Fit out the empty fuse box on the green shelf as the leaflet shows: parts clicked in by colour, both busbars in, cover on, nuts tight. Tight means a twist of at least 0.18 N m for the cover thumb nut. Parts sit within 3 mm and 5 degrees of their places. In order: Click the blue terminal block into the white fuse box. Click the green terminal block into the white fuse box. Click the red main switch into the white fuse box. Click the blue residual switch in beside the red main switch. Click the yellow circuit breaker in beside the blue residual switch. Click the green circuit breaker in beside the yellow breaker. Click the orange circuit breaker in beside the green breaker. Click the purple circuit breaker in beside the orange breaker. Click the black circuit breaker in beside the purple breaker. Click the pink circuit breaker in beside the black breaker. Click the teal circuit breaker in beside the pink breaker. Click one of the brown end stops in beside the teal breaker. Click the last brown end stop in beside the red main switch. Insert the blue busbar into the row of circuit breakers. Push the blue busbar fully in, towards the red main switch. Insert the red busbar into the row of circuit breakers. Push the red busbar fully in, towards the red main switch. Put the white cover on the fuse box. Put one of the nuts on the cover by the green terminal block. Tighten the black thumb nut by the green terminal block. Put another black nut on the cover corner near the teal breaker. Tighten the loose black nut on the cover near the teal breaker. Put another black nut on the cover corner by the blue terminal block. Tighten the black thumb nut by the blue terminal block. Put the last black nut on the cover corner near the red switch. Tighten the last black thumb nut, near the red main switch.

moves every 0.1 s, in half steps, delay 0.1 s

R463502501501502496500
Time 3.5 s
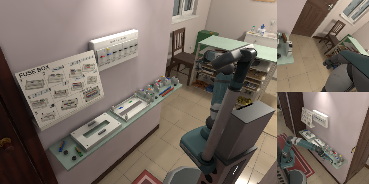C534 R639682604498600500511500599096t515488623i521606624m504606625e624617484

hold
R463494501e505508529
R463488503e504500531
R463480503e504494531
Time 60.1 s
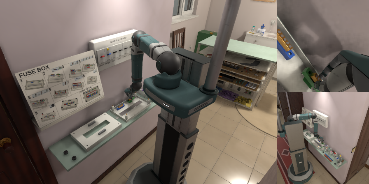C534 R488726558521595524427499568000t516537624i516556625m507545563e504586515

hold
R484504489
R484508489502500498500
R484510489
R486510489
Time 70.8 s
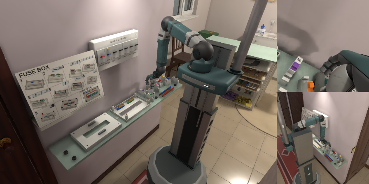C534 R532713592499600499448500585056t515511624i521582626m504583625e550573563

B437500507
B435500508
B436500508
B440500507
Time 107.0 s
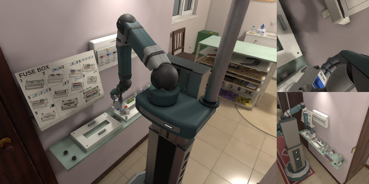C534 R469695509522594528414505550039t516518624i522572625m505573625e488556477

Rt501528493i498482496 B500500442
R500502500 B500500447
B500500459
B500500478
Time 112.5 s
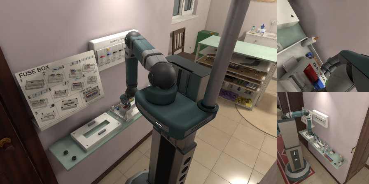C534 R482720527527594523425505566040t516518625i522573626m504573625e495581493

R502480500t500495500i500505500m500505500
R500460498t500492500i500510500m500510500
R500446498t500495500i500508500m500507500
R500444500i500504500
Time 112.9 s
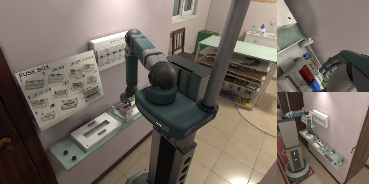C534 R483715527527594523425506566052t516512625i522579626m504579626e495576492

R502464502t500501500
hold
R500502500
hold
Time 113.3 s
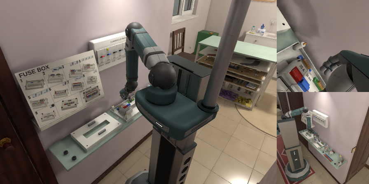C534 R483707527527594523425506566057t516511625i522583626m504583625e496569491

hold
hold
R500504500
hold
R500504500
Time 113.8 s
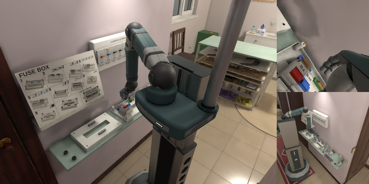C534 R483707527527594522425506566057t516511625i522583626m504583625e496569491

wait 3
Rt499499500i499501500m500499500
Rt500494500i498506500m500488496
Rt500486500i496515500m500470480
Rt500481499i495519498m501465461
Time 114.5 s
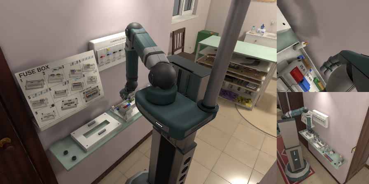C534 R483707527527594522425506566058t515509625i521585626m504579625e496569491

Rt500483498i496515497m502476459
hold
Rm501497490
Rm500499494
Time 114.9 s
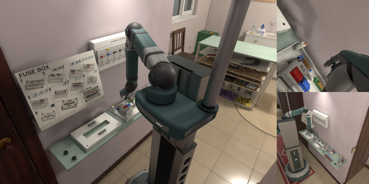C534 R483707527527594522425506566070t515489623i516605624m506544580e496569491

Rm500500496
hold
hold
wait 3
B500500504
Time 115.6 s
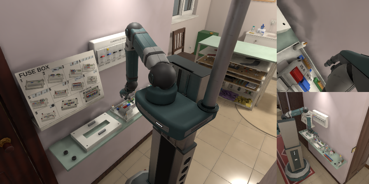C534 R483707527527594522425506566072t515488623i516605623m506543575e496569491

B500500518
B500500537
R498502498 B500500552
B500500557
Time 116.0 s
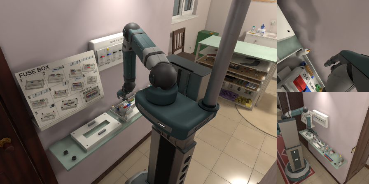C534 R475707523525594524420506560072t515488623i516605623m506543575e493569488

B500500552
B500500538
B500500519
R500502502 B498500505
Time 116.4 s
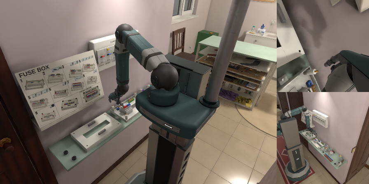C534 R463707513522594527413506549072t515488623i516605623m506543575e484569481

B495500499
B490500499
R502502500 B486500499
B481500500
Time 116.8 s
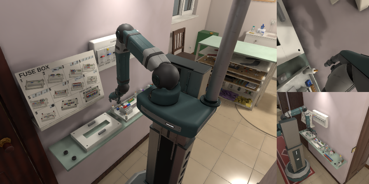C534 R464707515522594528413506549072t515488623i516605623m506543575e485569482

B477500500
B472500500
B468500500
B464500501
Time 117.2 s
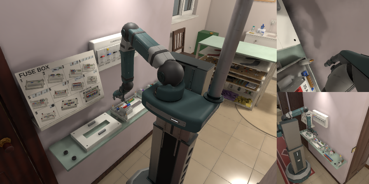C534 R471707523522594528413506549072t515488623i516605623m506543575e491569489

B460500501
B456500500
B452500500
B449500501
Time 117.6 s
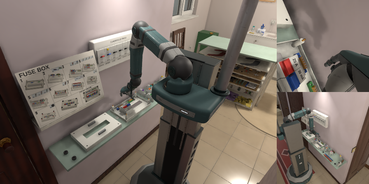C534 R486708539520594526413505548072t515488623i516605623m506543575e502569501

B446500501
B443500501
B440500501
B437500501
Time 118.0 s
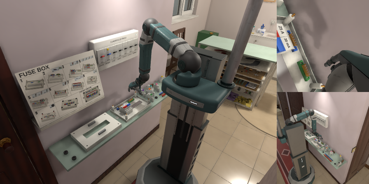C534 R501707555521594527412505548072t515488623i516605623m506543575e517568518

B434500500
R472502478 B431500501
B430500501
B429500501
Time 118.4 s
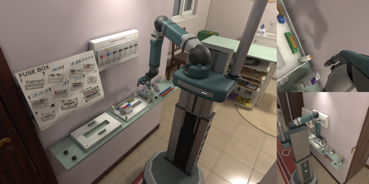C534 R519707577521594527412505548072t515488623i516605623m506543575e535568539

B427500500
B425500501
B424500501
B423500501
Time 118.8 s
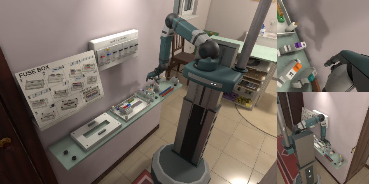C534 R539707600520594527412505547072t515488623i516605623m506543575e555568562

B422500501
B423500501
B422500501
B421500501
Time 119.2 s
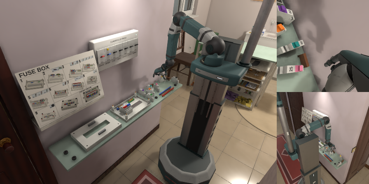C534 R557707623521594528412506548072t515488623i516605623m506543575e576568587

B422500501
B425500501
B425500501
B426500501
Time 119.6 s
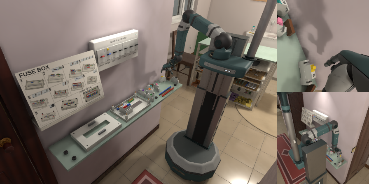C534 R579708647521594528412506548072t515488623i516605623m506543575e598568612

B428500501
B430500501
B432500501
B434500501
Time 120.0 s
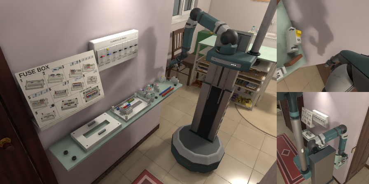C534 R598708671521594528412506547072t515488623i516605623m506543575e618568635

B436500500
B439500500
B442500501
B445500501
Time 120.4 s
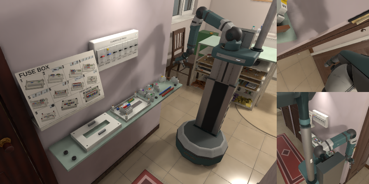C534 R616708691521594528412506547072t515488623i516605623m506543575e635568656

B449500501
B452500500
B456500500
B460500500
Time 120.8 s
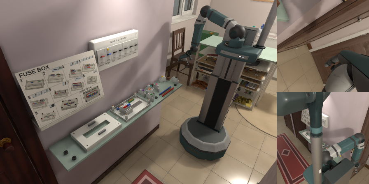C534 R629708707521594528412506547072t515488623i516605623m506543575e649568672

B464500501
B468500501
B472500500
B476500500
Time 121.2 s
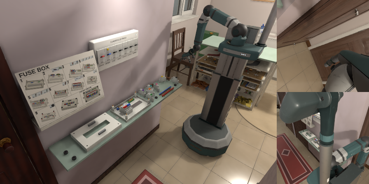C534 R639708718521594528412506547072t515488623i516605623m506543575e660568684

B481500500
B486500500
B490500500
B494500500
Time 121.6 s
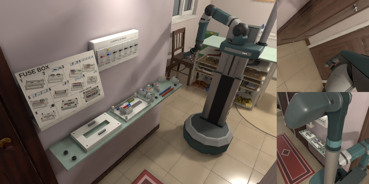C534 R644708724521594528412506547072t515488623i516605623m506543575e665568691

hold
hold
hold
hold
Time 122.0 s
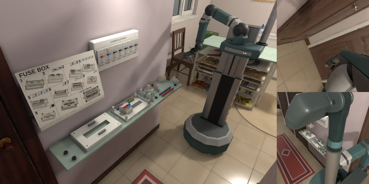C534 R644708725521594528412506547072t515488623i516605623m506543575e666568692

hold
hold
hold
hold
hold
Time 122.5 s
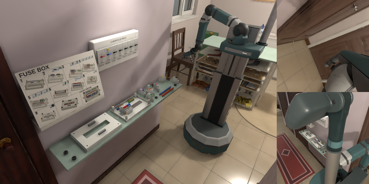C534 R644708725521594528412506547072t515488623i516605623m506543575e666568692

hold
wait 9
R479500480500492498500t500510501i500488502
R457498457500482498500
R441498438499476496500t500508501
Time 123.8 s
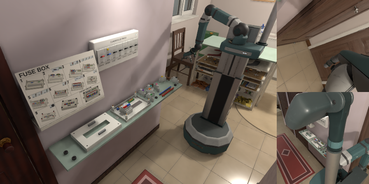C534 R642708722520594529410506543063t515493624i516599625m506543575e665568691

R432498430499472496500t500502500
R429496427499470496500t500507501i500493501m500500499
R427496425501470496500t500501500i500499500
R425496424501470496500t500507501i500494501m500500499
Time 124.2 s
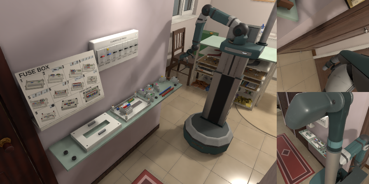C534 R628707708518593533404510524051t515501625i516591626m506544574e655567682

R425498424499470496500t500500499i500503500m500500501
R425498424499472496500t500499500m500500501
R427498423501472496500
R427496423501472496500
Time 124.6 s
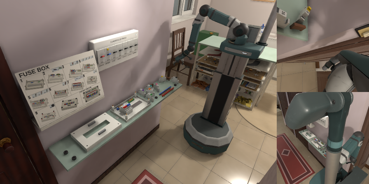C534 R612707693514592536401513504052t515501624i516592626m506543575e646566671

R427498423501472496500
R425498424501472496500
R427498425501474496500
R427498425501474496500
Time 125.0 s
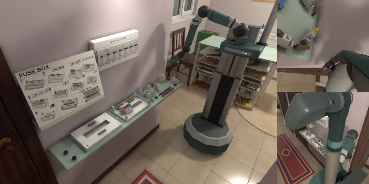C534 R597706679509591540403517483053t515500625i516593626m506543575e640566659

R427500423501474496500
R427504423501474494500
R430510421501476494500
R432514422501476494500
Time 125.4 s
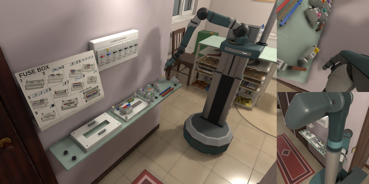C534 R581707664505590542408521466053t515500625i516593626m506543575e635569648

R435514426501478494500
R445514436501482496500
R457512447503484496500
R474506468
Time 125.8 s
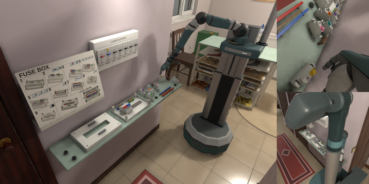C534 R568710650503590544415526453053t515500625i516593626m506543575e631575638

R490502486
hold
hold
R500498498500500500500
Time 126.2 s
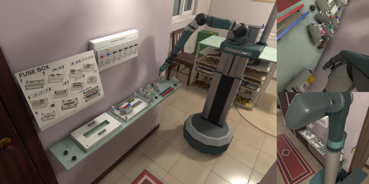C534 R566710647502590544417526451053t515500625i516593626m506543575e630578636

hold
R500512500
R500534500
R498548500500502502500
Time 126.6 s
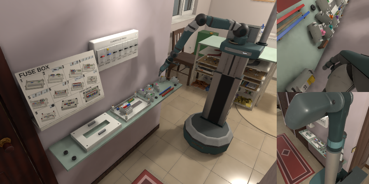C534 R566712647502590544417526451053t515500625i516593626m506543575e630578636

R498548500
R500540500
R500532498500500500500
R500522498
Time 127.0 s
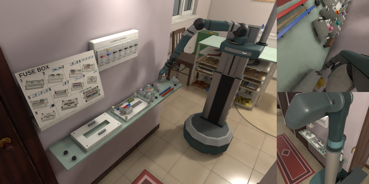C534 R566721647502590544417526451053t515500625i516593626m506543575e629587636

R500510498
hold
hold
hold
R500500500
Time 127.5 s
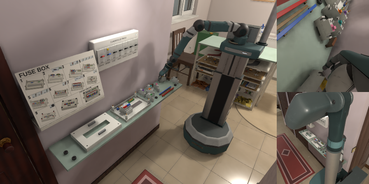C534 R566723647502590544417526451053t515500625i516593626m506543575e629590636

R500498500
hold
R498498500
hold
R500500500
hold
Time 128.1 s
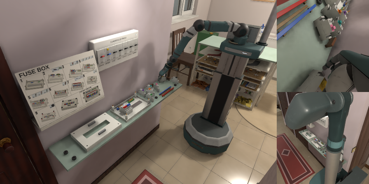C534 R566723647502590544417526451053t515500625i516593626m506543575e629590636

Rt500503500i500498500
R502502502502496500500
Rt500503500i500498500
R502502500502498502500t500503500i499498500
R500500500t500503500
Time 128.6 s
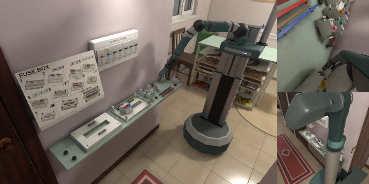C534 R566723647501589545417526450049t515503625i516591626m506543575e629590636

Rt500503500i500498500
Rt500503500
Rt500503500i500498500
R500490500t500503500
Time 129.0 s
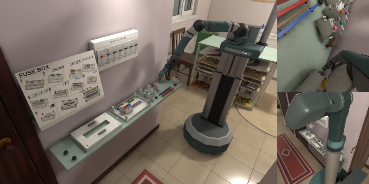C534 R566723647500589545417525450045t515506625i515589626m506543575e629590636

R502470500500502498500t500503500i500498500
R515450509495512495500t500503500
R533436521487528491500t500503500
R551432530482540486500t500503500i500498500
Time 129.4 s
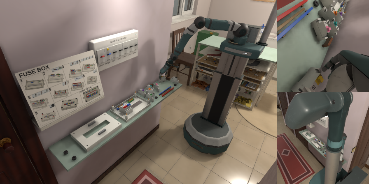C534 R568716648504590542415526454041t515509625i515587626m506543575e629584636

R561436534479550484500t500503500
R568448536479554484500t500503500i500498500
R575460533478556486500t500503500i500498500
R579472532480556486500t500503500i500498500
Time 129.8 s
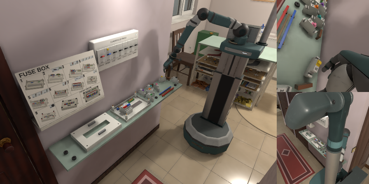C534 R582704654525594523406530482036t515513625i515585626m506543575e634568642

R584484528482556486500t500503500i500498500
R586492527482556486500t500503500i500498500
R586496527484558489500t500503500i500497500
R587498525486558489500t500503500
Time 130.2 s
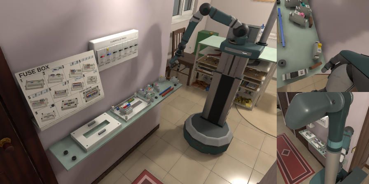C534 R600701658538593497409538517032t515516625i515582626m506543575e638560648

R585498523486558489500t500503500i500496500
R587500523488558489500t500504500i500495500
R585500523488556489500t500504500i500494500
R586500521490556490500t500504500i500494500
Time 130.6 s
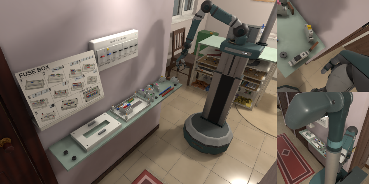C534 R618700662537589471426546549025t515520625i515577626m506543575e643556655

R584500520490558490500t500504500i500493500
R582500520490558490500t500504500i500493500
R582500520492558490500t500505500i500492500
R578500517492556490500t500505499i500492499
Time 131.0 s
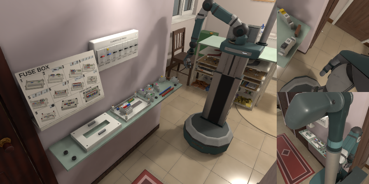C534 R636700664526583451456555571017t515525625i515569626m506543575e649553664

R573500514494552491500t500505499i500492499
R553500510495538493500t499504500i500493500
R526500505496518497500i500495500
Rt500503500i501495500
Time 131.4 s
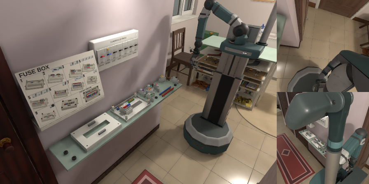C534 R648700667512580441484560578007t515530624i516560626m506543575e654553671

R498500500500500500500t500505500i501494500
Rt500505500
R500500500t500504500i500494499
Rt500505500
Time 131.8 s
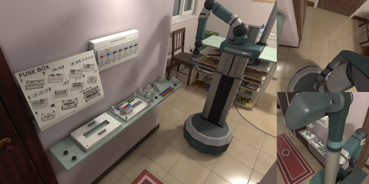C534 R648700667512580441484560578000t515535624i516554626m506543575e655553672

R485502495500494500500t500490500i499513500
R457504490502482502500t500477500i499527500
R432506485503474505500t500475500i499526500
R414508481505470507500i499519500
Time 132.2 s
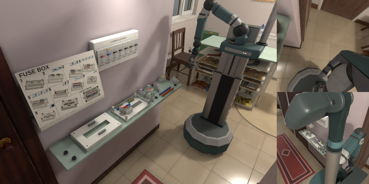C534 R643700666516581443477559577020t515522625i516570626m506544575e653553670

R406508480505468507500
R405506477504468509500i500504500
R403506477506470509500
R405508477504474509500
